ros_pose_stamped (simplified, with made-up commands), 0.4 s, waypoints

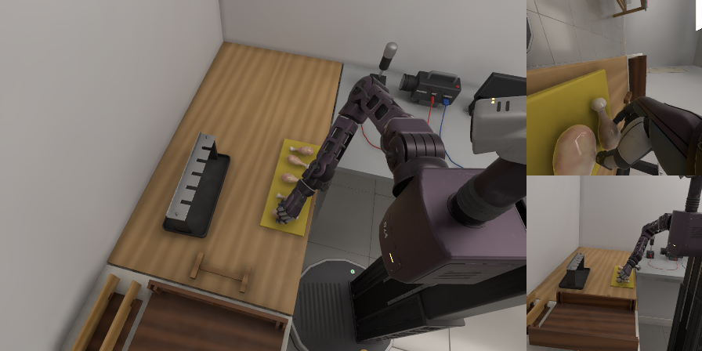R 336 -209 912, 66 -10 -74, 15 99 0, 30, tips 13 10 105, 13 69 105, 5 37 63, -8 34 56, -18 33 51. Base. Camera 401 222 1856, -1 -52 -85, -100 0 1
pose: {position: {x: 0.3361, y: -0.2094, z: 0.9123}, orientation: {x: 0.071, y: 0.931, z: -0.027, w: 0.357}}
gripper: {position: 0.0302}
thumb: {thumb_x: 0.0127, thumb_y: 0.0100, thumb_z: 0.1046}
index: {index_x: 0.0129, index_y: 0.0687, index_z: 0.1053}
middle: {middle_x: 0.0053, middle_y: 0.0368, middle_z: 0.0628}
ring: {ring_x: -0.0084, ring_y: 0.0337, ring_z: 0.0559}
little: {little_x: -0.0180, little_y: 0.0327, little_z: 0.0506}
base: {forward: 0.0000, left: 0.0000, turn_left: 0.000}

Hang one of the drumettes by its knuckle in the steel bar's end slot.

pose: {position: {x: 0.3362, y: -0.2096, z: 0.9110}, orientation: {x: 0.071, y: 0.931, z: -0.026, w: 0.357}}
gripper: {position: 0.0226}
thumb: {thumb_x: 0.0127, thumb_y: 0.0160, thumb_z: 0.1046}
index: {index_x: 0.0130, index_y: 0.0637, index_z: 0.1053}
middle: {middle_x: 0.0053, middle_y: 0.0369, middle_z: 0.0623}
ring: {ring_x: -0.0084, ring_y: 0.0337, ring_z: 0.0560}
little: {little_x: -0.0182, little_y: 0.0325, little_z: 0.0498}
base: {forward: -0.0002, left: 0.0000, turn_left: 0.000}
